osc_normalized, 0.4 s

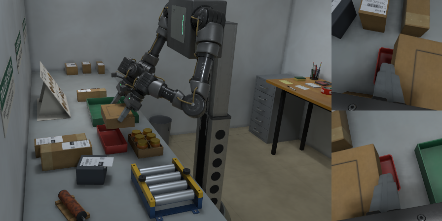R 461 -39 971, 57 -3 -82, 0 -100 4, 0. L 459 184 971, 57 4 -82, 1 -100 -4, 0. Base. Camera 707 1629 1570, -29 -89 -35, -95 29 4

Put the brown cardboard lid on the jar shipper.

[0.000, 0.000, 0.000, 0.000, 0.000, 0.000, 1.00, 0.000, 0.000, 0.000, 0.000, 0.000, 0.000, 1.00, -0.093, 0.000, 0.009]
